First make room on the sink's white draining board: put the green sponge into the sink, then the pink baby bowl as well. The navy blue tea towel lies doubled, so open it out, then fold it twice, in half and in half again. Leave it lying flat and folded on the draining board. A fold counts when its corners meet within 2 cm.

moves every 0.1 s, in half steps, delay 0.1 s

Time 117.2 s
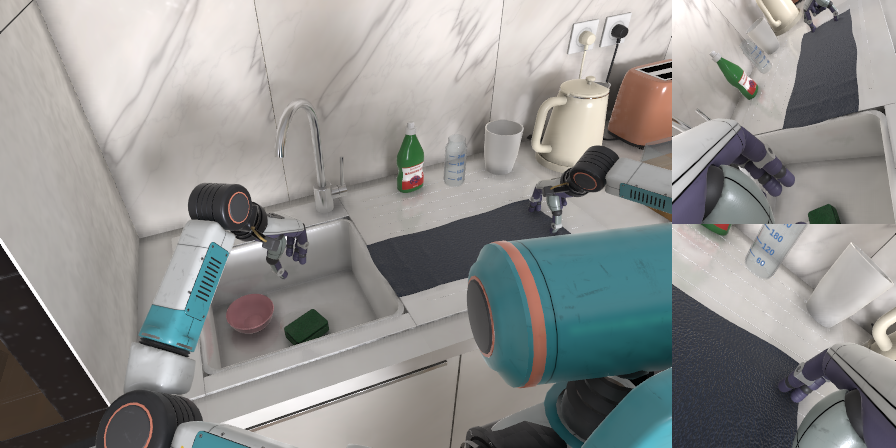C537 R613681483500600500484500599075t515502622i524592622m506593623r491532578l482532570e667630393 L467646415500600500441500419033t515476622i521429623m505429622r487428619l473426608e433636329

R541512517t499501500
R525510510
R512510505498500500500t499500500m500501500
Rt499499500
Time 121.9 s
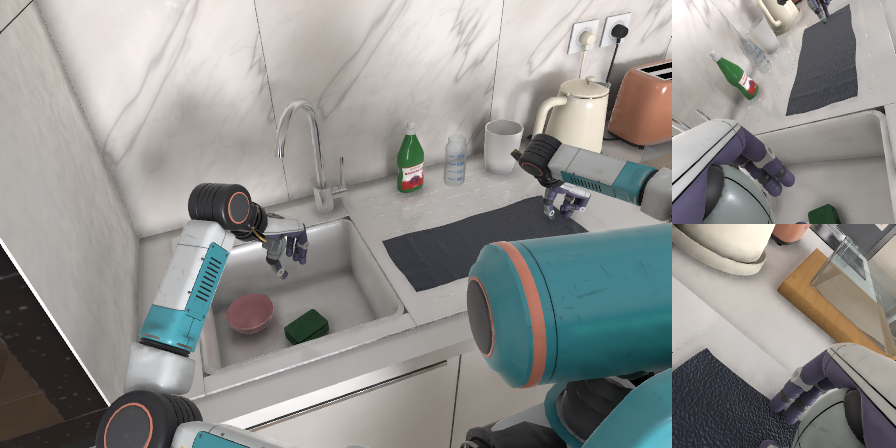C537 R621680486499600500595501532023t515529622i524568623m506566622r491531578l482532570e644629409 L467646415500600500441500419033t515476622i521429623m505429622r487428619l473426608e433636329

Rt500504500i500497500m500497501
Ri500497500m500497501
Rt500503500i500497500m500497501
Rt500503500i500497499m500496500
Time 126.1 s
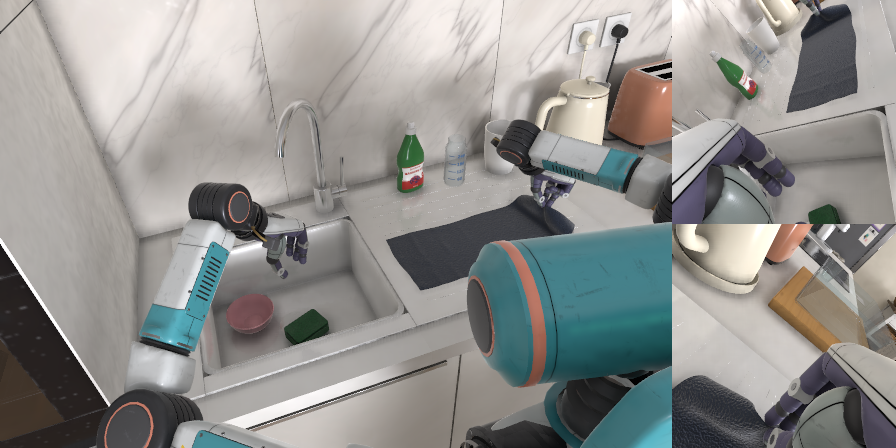C537 R608667481505600502594494532000t515540622i523552620m507551623r492528565l483531557e638624411 L467646415500600500441500419033t515476622i521429623m505429622r487428619l473426608e433636329

R443480481500500494500r500501498e457454505
R441486481500500496500e453456506
R439492481e452458504
R439500483500500498500e446458504
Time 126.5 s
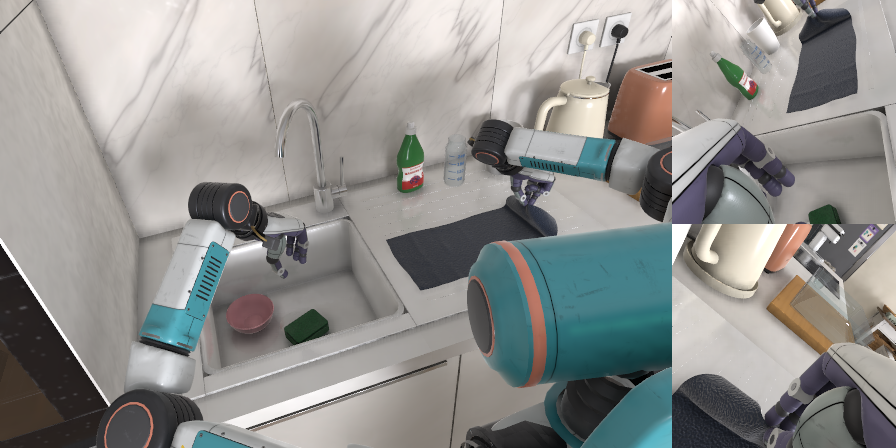C537 R596662477510599503594490532000t515540622i523552620m507551623r492529564l483531557e630614412 L468646415500600500441500419033t515476622i521429623m505429622r487428619l473426608e433636329

R439502483e446462502
R439504481500500498500e442464499
R437506481e442474499
R437504481500500498500
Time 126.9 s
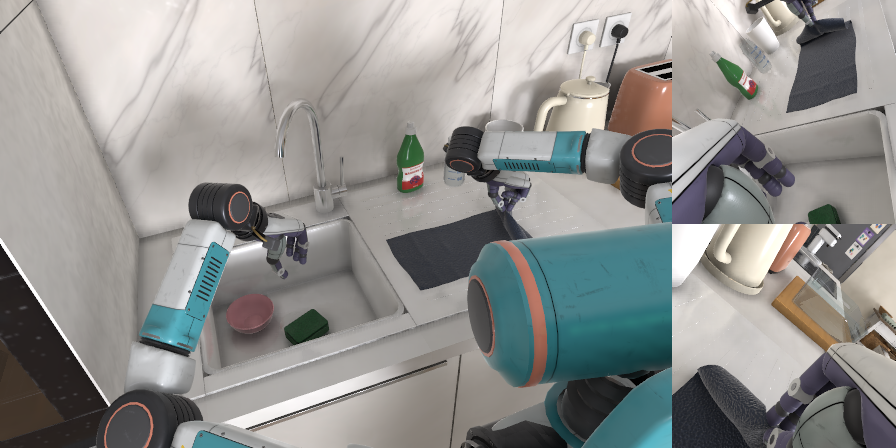C537 R582662472512599504594488532000t515540622i523552620m507551623r492529564l483531557e619607413 L468646415500600500441500419033t515476622i521429623m505429622r487428619l473426608e433636329

R439506481500500498500
R439506481500500498500e438486497
R439506483e434480493
R437504481500500498500
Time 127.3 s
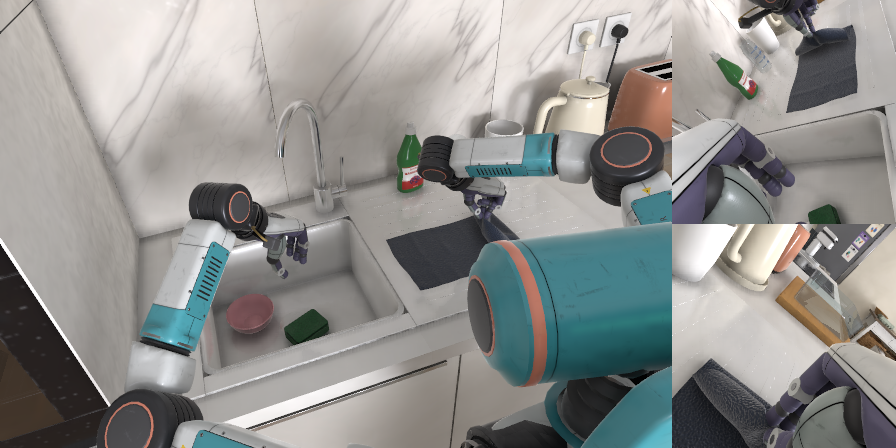C537 R568662467513599504594486532000t515540622i523552620m507551623r492529564l483531557e607605413 L468646415500600500441500419033t515476622i521429623m505429622r487428619l473426608e433636329

R439506481500500498500
R439508481500498498500
R439512481500500498500
R439516481500500498500
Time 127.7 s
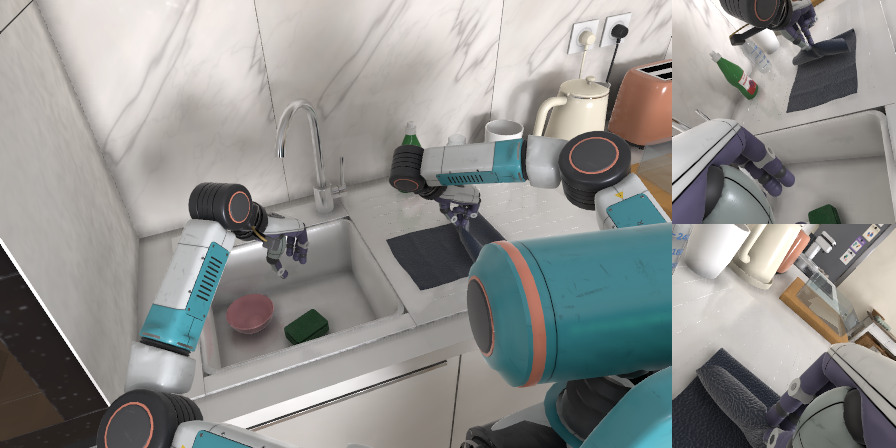C537 R554663462515599505593484532000t515540623i523552620m507551623r492529564l483531557e595605412 L468646415500600500441500419033t515476622i521429623m505429622r487428619l473426608e433636329

R441522483500500498500
R445528484500500496500e435516485
R447534484
R449540484502500498500
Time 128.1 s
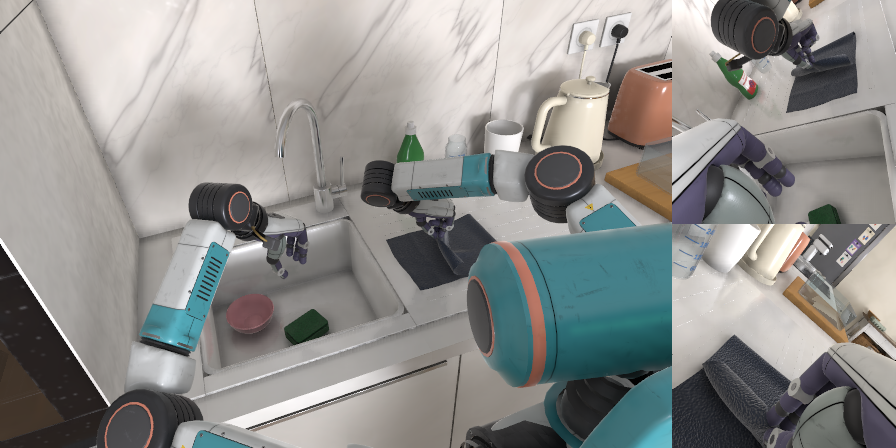C537 R541668458518598505593482532000t515540623i523552620m507551623r492529564l483531557e582609410 L468646415500600500441500419033t515476622i521429623m505429622r487428619l473426608e433636329

R453544486502500498500
R457546487500498498500e452556492
R465540489500498498500e460554493
R476532494e467538491
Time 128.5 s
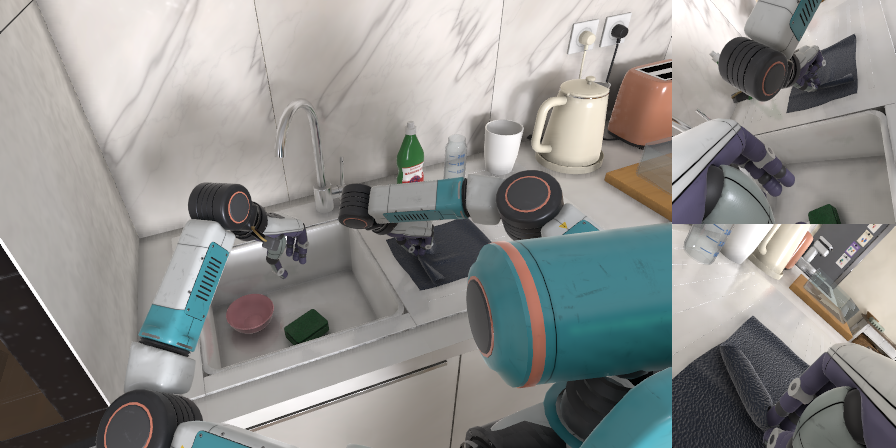C537 R531677454519598506592480532000t515540623i523552620m507551623r492529564l483531557e571618408 L467646415500600500441500419033t515476622i521429623m505429622r487428619l473426608e433636329

R486518497
hold
hold
hold
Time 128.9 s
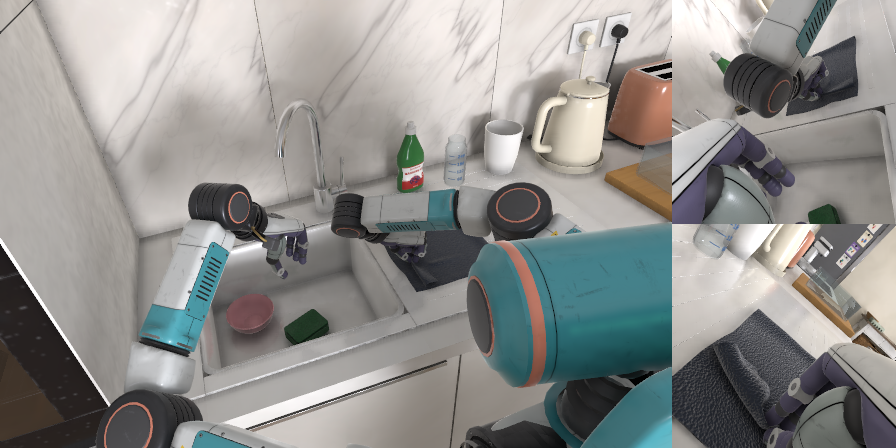C537 R528680453520598506592479532000t515540623i523552620m507551623r492529564l483531557e568623407 L468646415500600500441500419033t515476622i521429623m505429622r487428619l473426608e433636329

hold
hold
hold
hold
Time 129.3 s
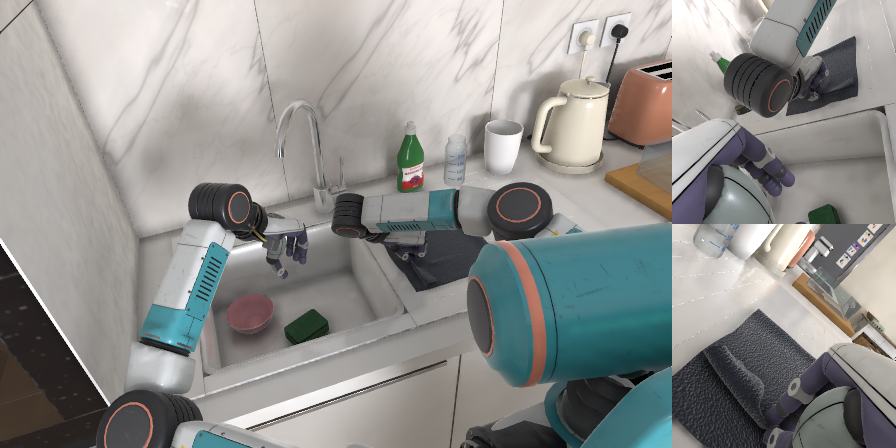C537 R528680454519598506592480532000t515540623i523552620m507551623r492529564l483531557e568623407 L468646415500600500441500419033t515476622i521429623m505429622r487428619l473426608e433636329

R502500502
R502496502t501511496
Rt500504497i500501500m500501498r499500502l500500502
Rt500493499i501512502m500511500r499501507l500500509
Rt500485500i501518503m500518500r500500509l499501509
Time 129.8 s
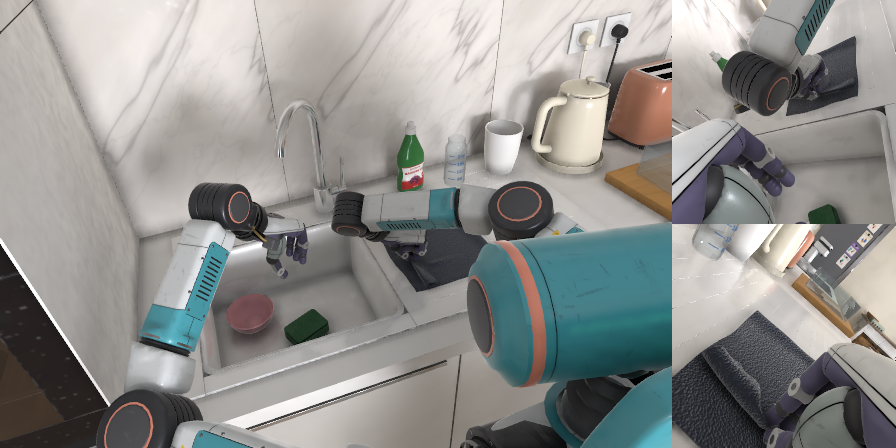C537 R528679454519598506592480532000t515540622i523552620m507552623r492529565l483531557e568622407 L468646415500600500441500419033t515476622i521429623m505429622r487428619l473426608e433636329

Rt500484501i500516502m500517501r500502510l500501510
hold
Rt500496500r500501503l500501504
Rr499501501l500501502
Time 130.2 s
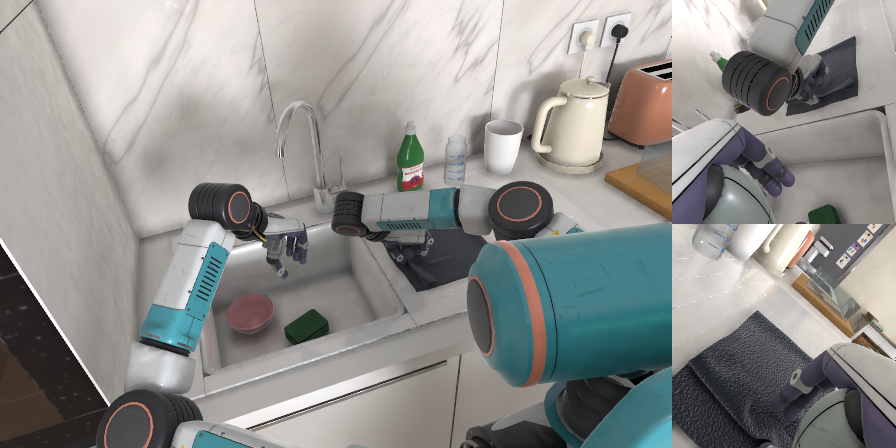C537 R528679453519598506592480532030t515525622i524570623m507571623r492531577l482532568e568622407 L468646415500600500441500419033t515476622i521429623m505429622r487428619l473426608e433636329

Rl500501502
hold
R502498502
R502480504t500496500i500504500m500503500e489480493
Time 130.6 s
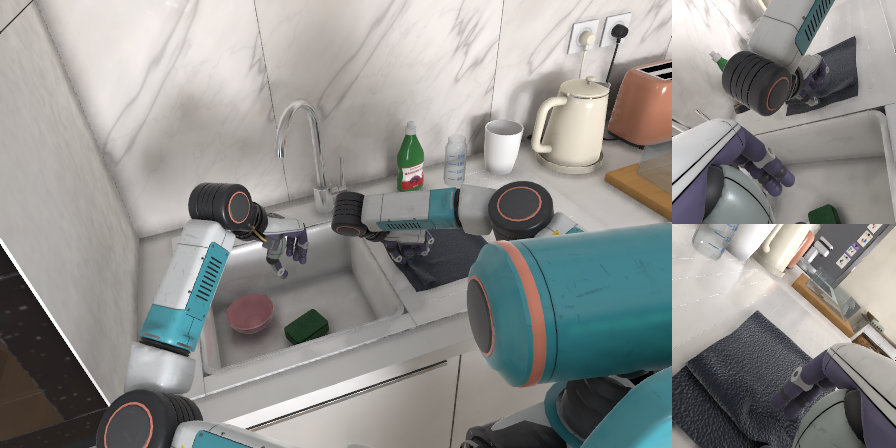C537 R528679453519598506592480532032t515524622i524571623m507572623r491532578l482532570e568622407 L468646415500600500441500419033t515476622i521429623m505429622r487428619l473426608e433636329

R506460504t500499500i500501500m500500499e494466494
R513460507498490500500t500497500i500503500m499503500
R523474510496478502500t500500499i500500499m499500500
R529486512496470504500t500497500i500503500m500504500
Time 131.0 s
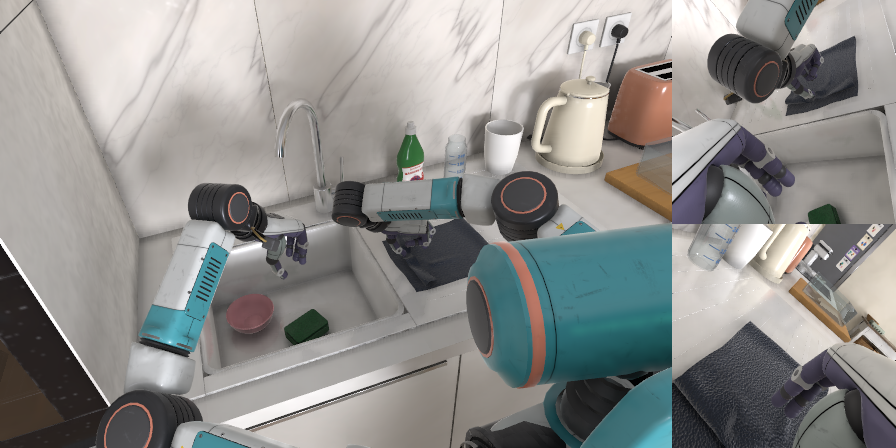C537 R529672454519598506591480535036t515522622i524573623m507573623r491532579l482532570e570616407 L467646415500600500441500419033t515476622i521429623m505429622r487428619l473426608e433636329

R531496513496466504500t500499500i500501500m500501500
R531502513494464504500t500496500i500504500m500504500
R531504513494464504500t500499500i500501500m500501500
R533506513496466504500t500496500i500504500m500504500
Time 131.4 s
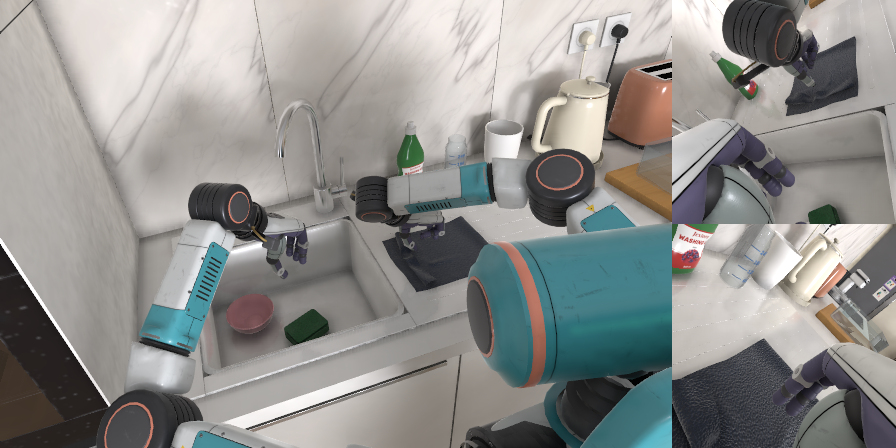C537 R535670456515599507580483558041t515520622i524576623m506576623r491532579l482532570e584610411 L467646415500600500441500419033t515476622i521429623m505429622r487428619l473426608e433636329

R533504513496466504500t500499500i500501500m500501500
R533504513494466504500t500496500i500504500m500504500
R533506515494466504500t500499500i500501500m500501500e560484501
R533504515494464504500t500496500i500504500m500504500e558484499
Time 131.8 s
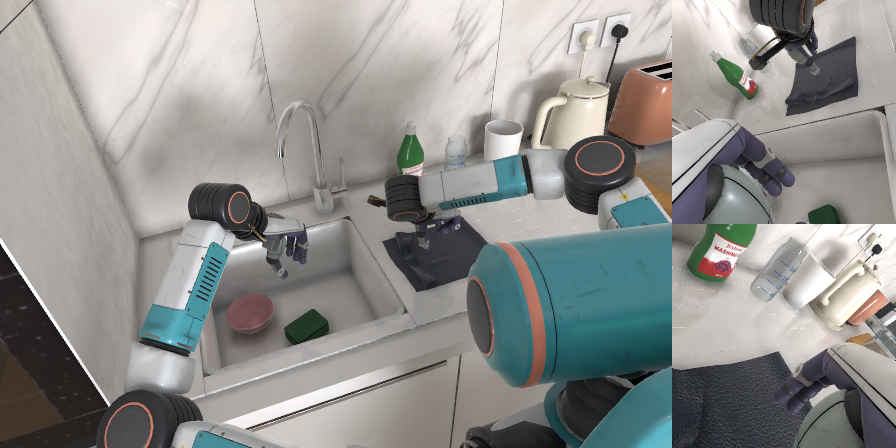C537 R542670458511599507562488577047t515517622i524579623m506579623r491532579l482532570e599608413 L468646415500600500441500419033t515476622i521429623m505429622r487428619l473426608e433636329

R533504513496464504500t500498500i500502500m500502500
R533506513496466504500t500495500i500505500m500505500
R533504513494466504500t500498500i500502500m500502500
R533504515494466504500t500495500i500504500m500504500
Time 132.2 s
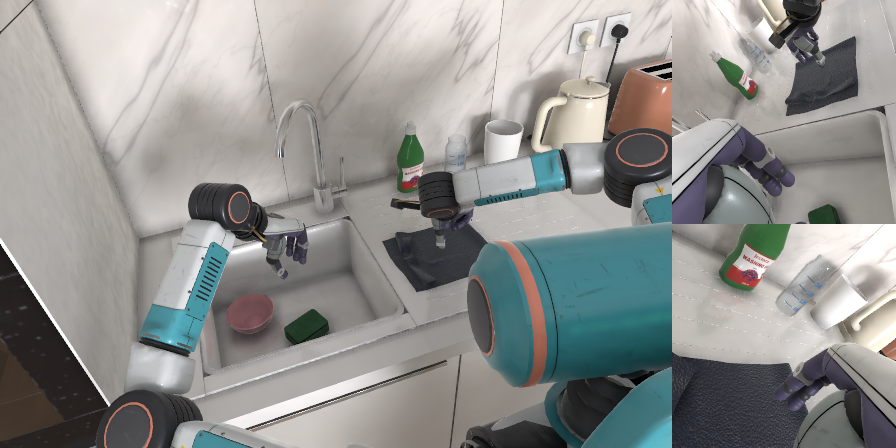C537 R549671461507600506539492592054t515513622i524583623m506583623r491532579l482532570e614606413 L468646415500600500441500419033t515476622i521429623m505429622r487428619l473426608e433636329

R533504515496466504500t500497500i500502500m500502500
R533506515496466506500t500495500i500505500m500505500e559500487
R533506515494466506500t501498500i500502500m500502500
R531506513494466504500t501495500i500504500m500504500
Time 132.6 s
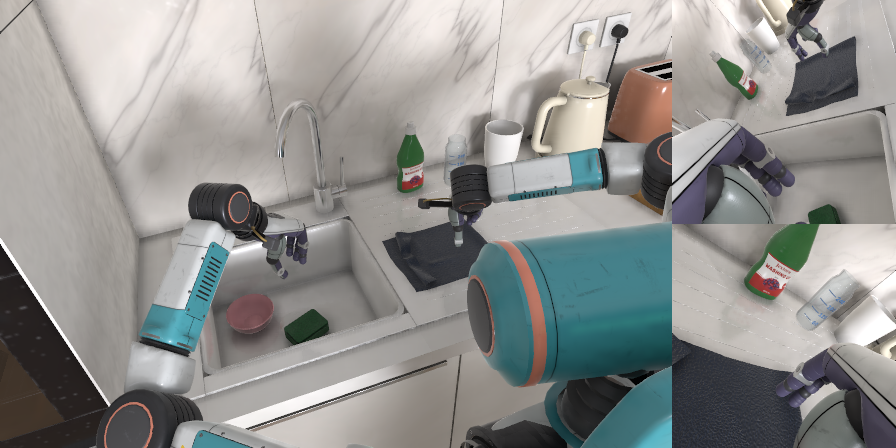C537 R556671463503600503514496599063t514509622i524587623m506587623r491532579l482532570e629607411 L468646415500600500441500419033t515476622i521429623m505429622r487428619l473426608e433636329

R529510512496468504500t500498500i500501500m500502500
R523514510496472504500t500496500i500503499m500504500
R517516507496478502500
R511522507498488502500
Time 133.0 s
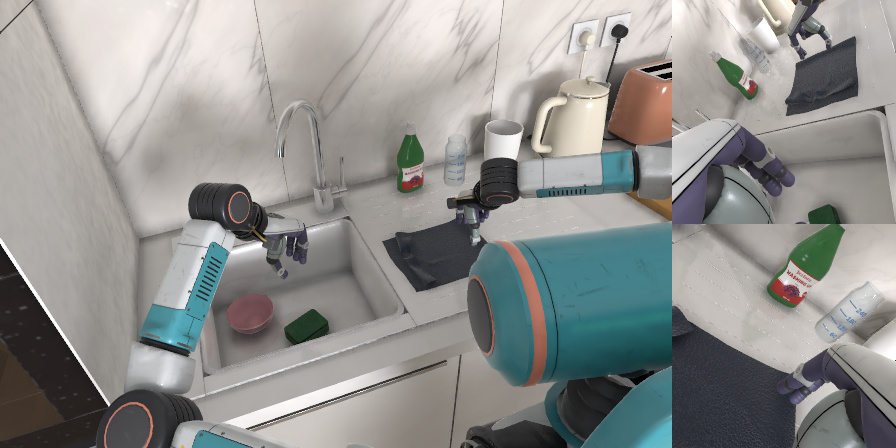C537 R562673465501600500490500599070t515505622i524590623m506591623r491532579l482532570e640610408 L468646415500600500441500419033t515476622i521429623m505429622r487428619l473426608e433636329

R507526507
R506520504
hold
hold
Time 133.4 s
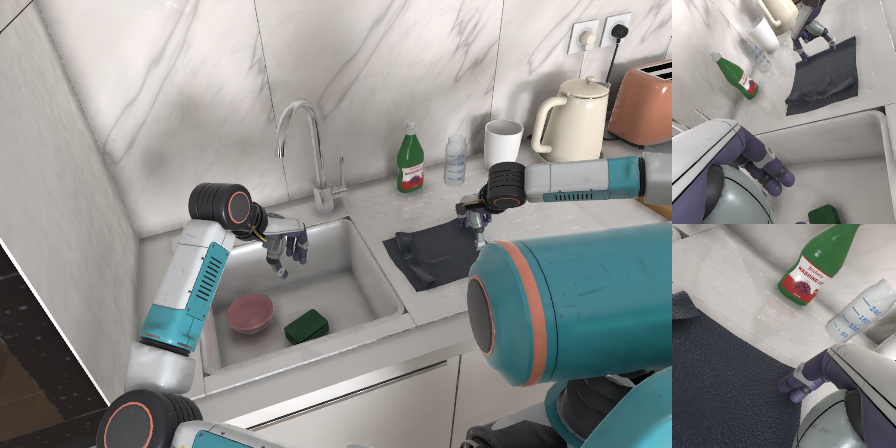C537 R563677466500600499484501599074t515503622i524592622m506592623r491532579l482532570e642613407 L468646415500600500441500419033t515476622i521429623m505429622r487428619l473426608e433636329

hold
R502516502
R502530502
R502530502
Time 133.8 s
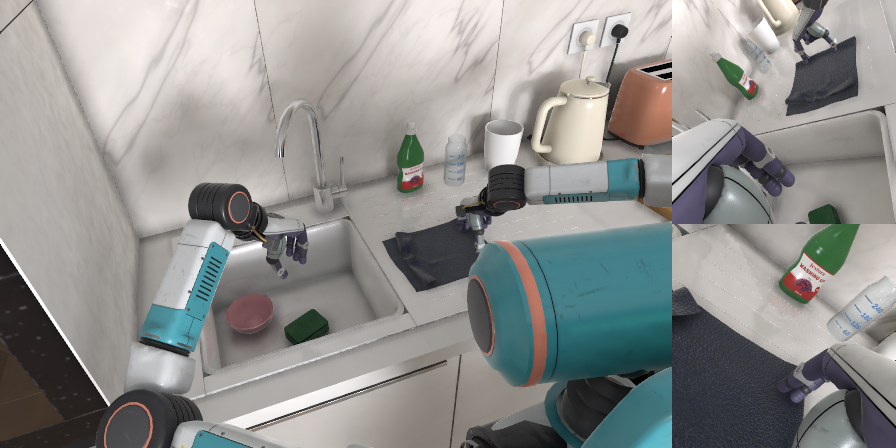C537 R563679466500600499484501599074t515503622i524592622m506592623r491532579l482532570e642613407 L468646415500600500441500419033t515476622i521429623m505429622r487428619l473426608e433636329

R502522502
R502518502
Re490494503
hold
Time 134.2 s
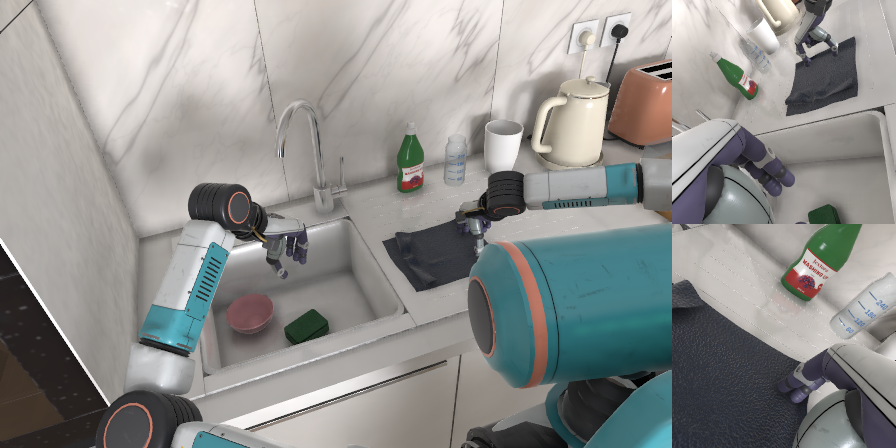C537 R563681466500600500484500599074t515503622i524592622m506592623r491532579l482532570e642615408 L468646414500600500441500419033t515476622i521429623m505429622r487428619l473426608e433636329

hold
R486516497
R469516489m501501500
R457516487
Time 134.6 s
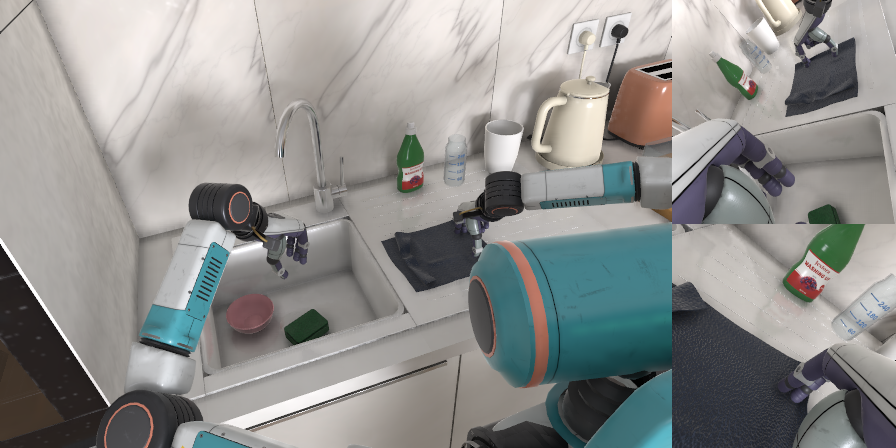C537 R561681465500600500485500599074t514503622i524592622m506593623r491532579l482532570e641614408 L468646415500600500441500419033t515476622i521429623m505429622r487428619l473426608e433636329

R455516484
R455516484
R455516484t503499501
R453516484e453494512
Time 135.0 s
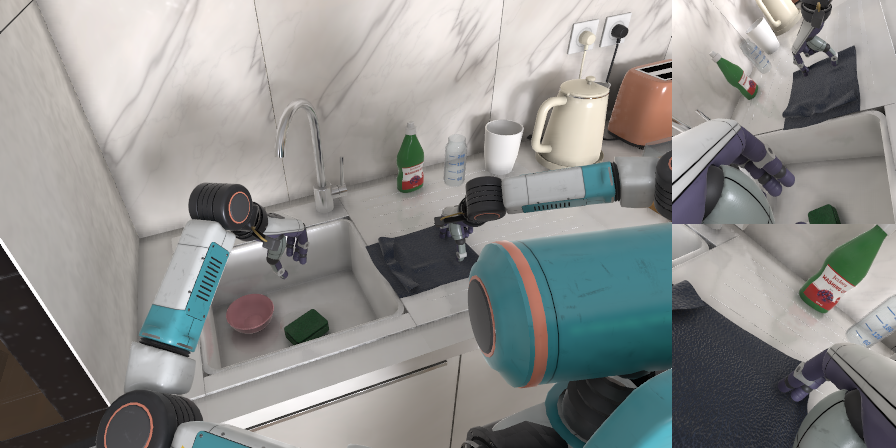C537 R551681462500600500484500599075t513503622i524592622m506594622r491532579l482532570e634614411 L468646414500600500441500419033t515476622i521429623m505429622r487428619l473426608e433636329

R453516486e449494512
R455516486m501499501e453498510
R455516486t504501500e451500510
R455516484m500499501
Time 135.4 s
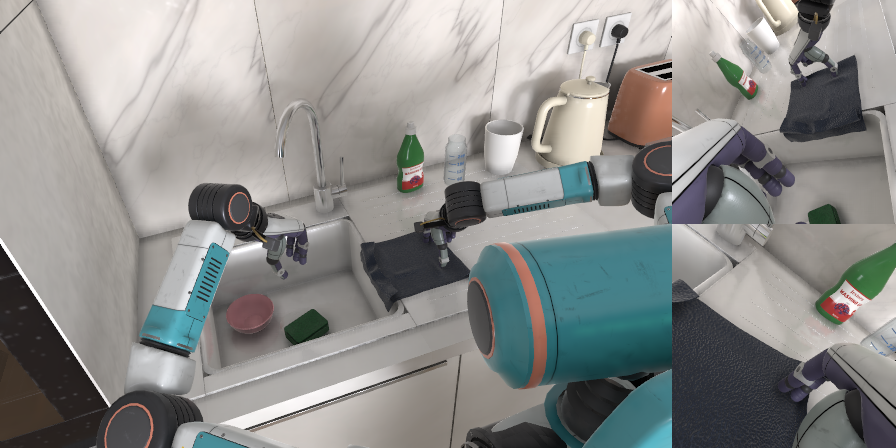C537 R541681459500600500484500599076t514501622i524592622m506593623r491532579l482532570e625612413 L468646414500600500441500419033t515476622i521429623m505429622r487428619l473426608e433636329

R455516484m500498501
R455516484t502501500
R455516486
R463516487t501501500
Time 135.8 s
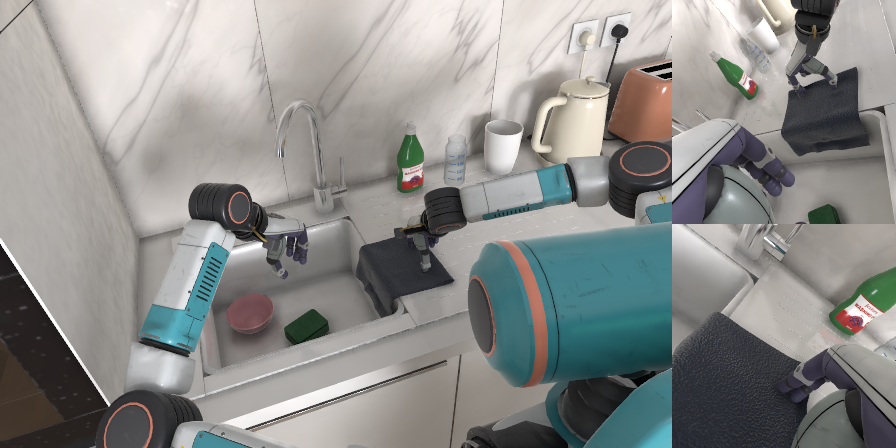C537 R531680455500600500485500599075t516502622i524592622m506593623r491532579l482532570e616612414 L468646415500600500441500419033t515476622i521429623m505429622r487428619l473426608e433636329

R473516490
R486516495
Rt500500501m501498500
Rt500500501
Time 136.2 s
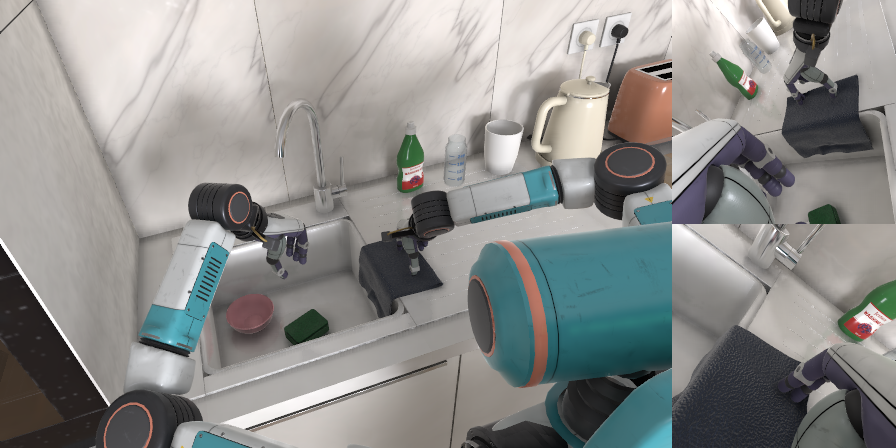C537 R526680453500600500485500599074t516503622i524592622m506593623r491532579l482532570e611613415 L468646414500600500441500419033t515476622i521429623m505429622r487428619l473426608e433636329

Rt500499500
hold
hold
hold
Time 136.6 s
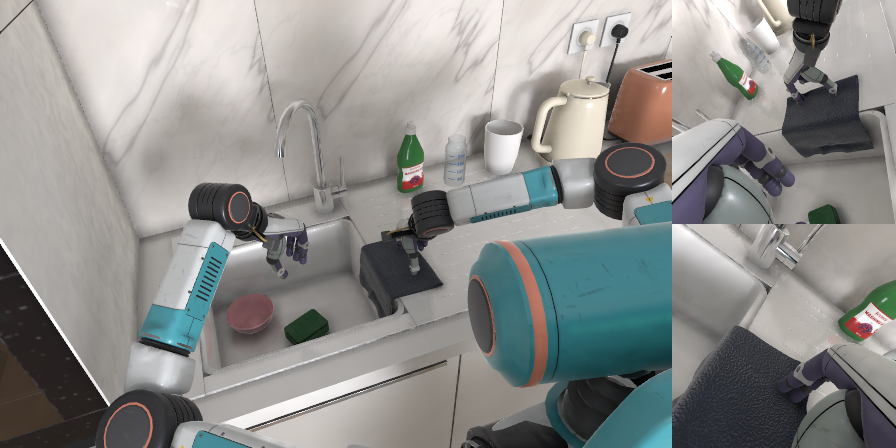C537 R526680453500600500485500599074t516503622i524592622m506592623r491532579l482532570e611613415 L468646415500600500441500419033t515476622i521429623m505429622r487428619l473426608e433636329

Rt499500500
hold
hold
R514516505
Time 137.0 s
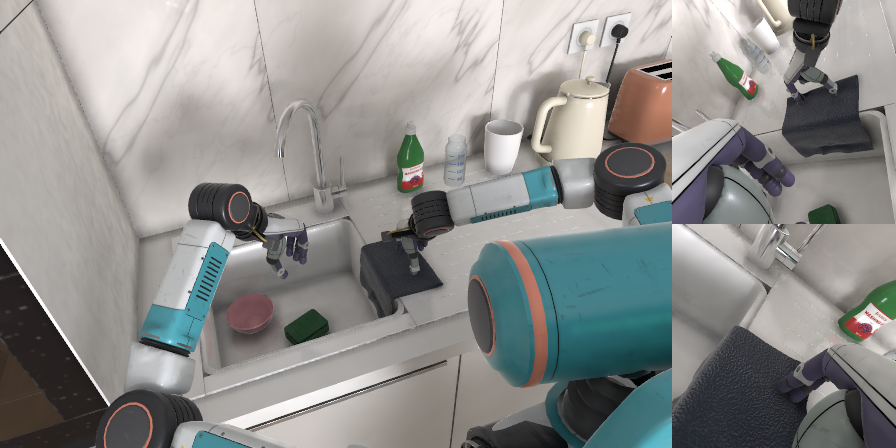C537 R526681453500600500485500599074t515503622i524592622m506592623r491532579l482532570e611613415 L468646415500600500441500419033t515476622i521429623m505429622r487428619l473426608e433636329

R533516511t499499500e518494497
R551516518
R558516523m499499501
R561516521
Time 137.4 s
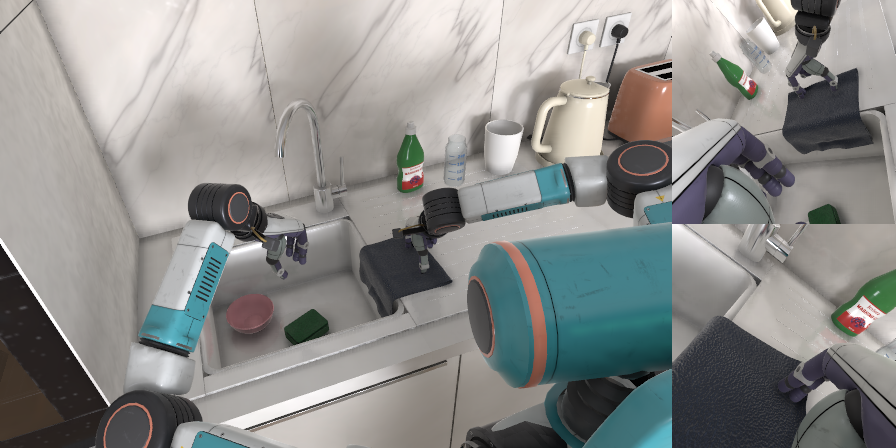C537 R533681456499600500484500599075t516502622i524592622m508592623r491532579l482532570e616612414 L468646414500600500441500419033t515476622i521429623m505429622r487428619l473426608e433636329

R563516521
R562516523m498500501
R562516523e537498491
R563516521t498501500e539498489
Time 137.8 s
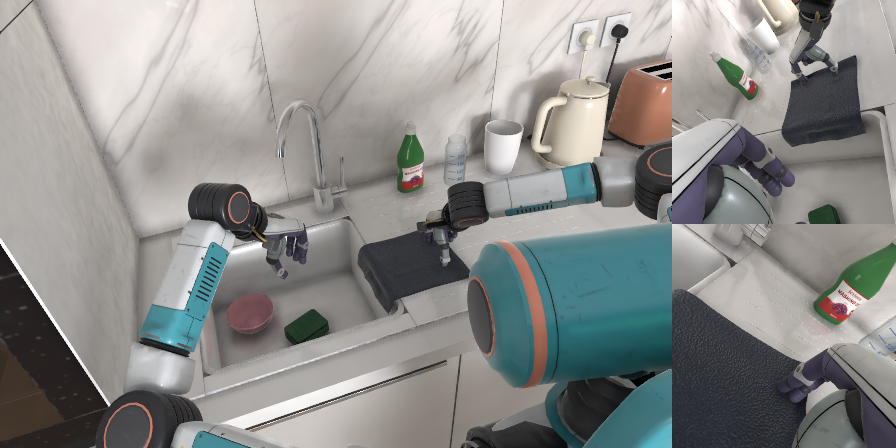C537 R545680460499600500484500599075t515502622i524592622m507592623r491532579l482532570e626613413 L468646414500600500441500419033t515476622i521429623m505429622r487428619l473426608e433636329

R563516521
R563516521
R563516521m499500500
R561516521
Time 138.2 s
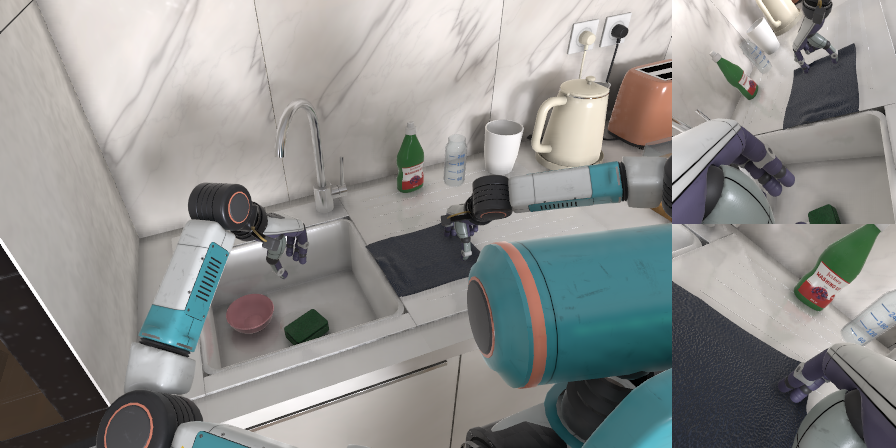C537 R557680464499600500484500599074t514503622i524592622m506593623r491532579l482532570e636614410 L468646415500600500441500419033t515476622i521429623m505429622r487428619l473426608e433636329

R561516521
R553516518e525498488
R541516515t500500501m499499500e517498491
R527516510
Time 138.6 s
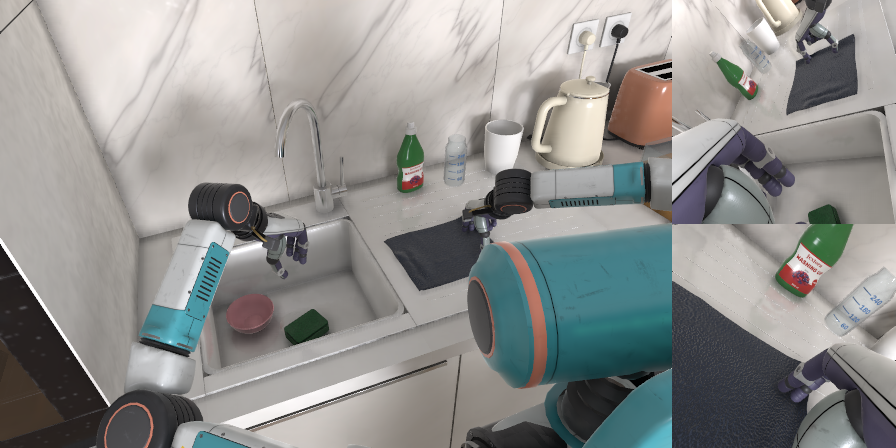C537 R568681467499600500484500599074t514503622i524592622m506593623r491532579l482532570e644615407 L468646414500600500441500419033t515476622i521429623m505429622r487428619l473426608e433636329

R516516505
Rt499501500
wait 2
Lt500501500i500498500
Rt499502500m500500501 Lt500509502i501489500m500494502r500506499l500501500
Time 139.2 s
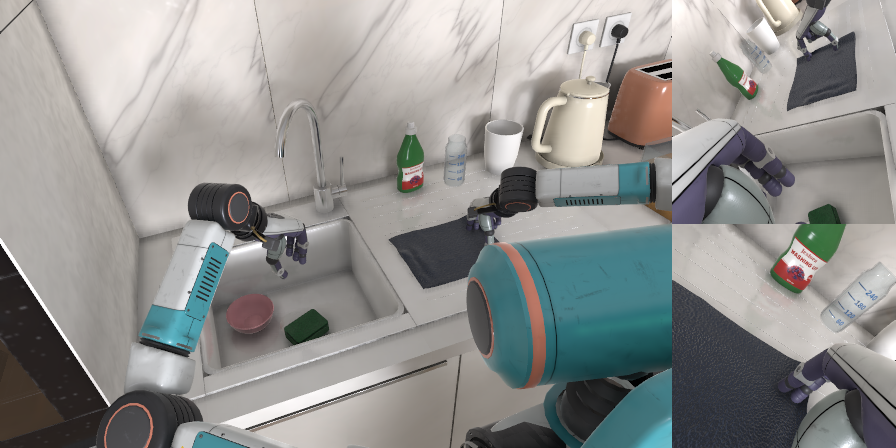C537 R570681468500600500484500599075t515502622i524592622m506592623r491532579l482532570e646615406 L467646414500600500441500419033t515476622i521429623m505429622r487428619l473426608e433636329

Lt500521502i502478499m500482502r501520491l502514498
Lt500528500i503473496m501473501r502530477l506532487
Rt499502500 Lt500524498i502479496m502474499r504532464l508535472
Rm500501500 Lr502518474l509523470
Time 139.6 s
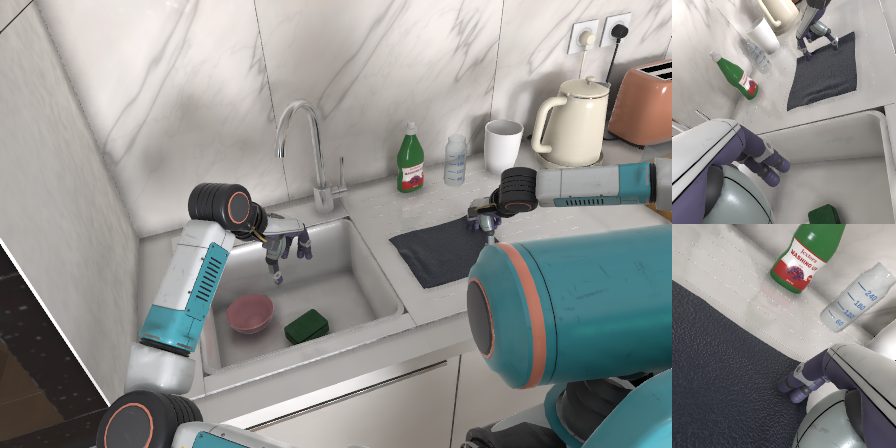C537 R570680468500600500484500599075t515502622i524592622m506592623r491532579l482532570e646615406 L468646414500600500441500419071t515496624i523407622m505411625r488449609l473444605e433636329

Lr501507487l504508480
Lr501501497l502502489
Lt500499500r501502495l502502493
R506502504 L513506513500494500500t500495500i500503501m500503499l501501495
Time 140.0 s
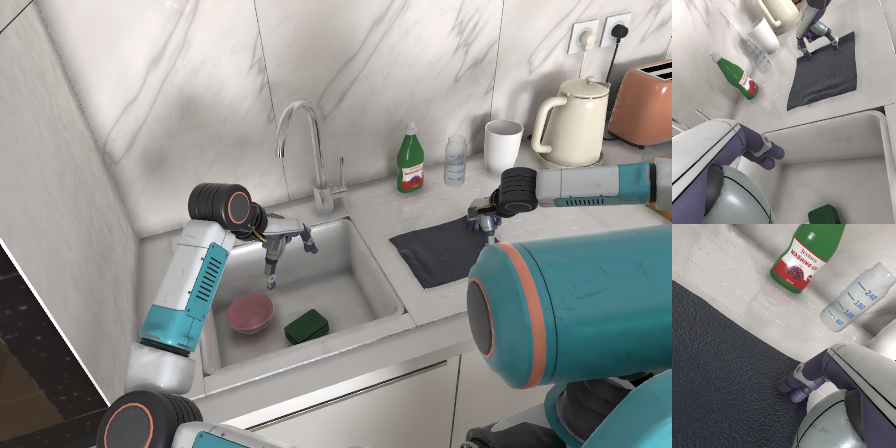C537 R570681468500600500484500599074t515503622i524592622m506592623r491532579l482532570e646615406 L468646414500600500441500419093t515509622i524397619m506396623r491467583l481466575e433636329

R508482505498498500500 L534510525500486500500t500492500i500507502m500507500r500501496
R512472505498488502500t500504500i500496501m500496500 L557514537498478500500t500490500i500509503m500509500
R516476505498476504500t501506500i500493501m500492500 L575516544498470498500t500490500i500509502m500510500
R517486507498470506500t501509500i500490501m500489500 L586518553500466498500t500489500i500508502m500511500
